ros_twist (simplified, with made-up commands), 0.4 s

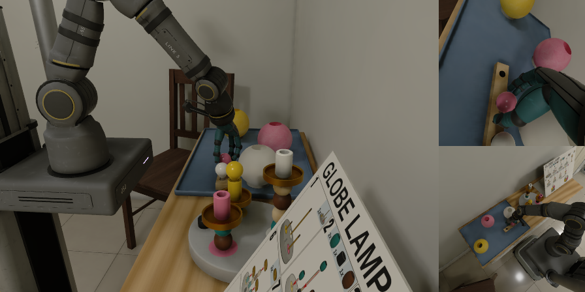R 393 125 57, -13 -21 -97, 53 81 -25, 48, tips 13 9 105, 17 69 106, 3 70 106. Base. Camera 479 -659 410, -12 92 -38, 99 12 -3

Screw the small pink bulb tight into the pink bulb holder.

twist: {linear: {x: 0.000, y: 0.000, z: 0.000}, angular: {x: 0.00, y: 0.00, z: 0.00}}
gripper: {position: 0.038}
thumb: {thumb_x: -0.001, thumb_y: 0.012, thumb_z: 0.000}
index: {index_x: 0.000, index_y: -0.013, index_z: 0.000}
middle: {middle_x: 0.000, middle_y: -0.013, middle_z: 0.000}
cmd_vel: {linear: {x: 0.000, y: 0.000}, angular: {z: 0.000}}
